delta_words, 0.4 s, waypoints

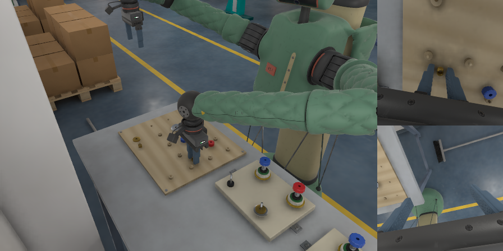R -239 406 1179, 0 100 0, -51 0 86, 110. L -3 652 709, 0 100 0, -52 0 86, 23. Camera 1497, -2 59 81, 100 3 0

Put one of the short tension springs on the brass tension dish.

R right 0 L up 1 close 14
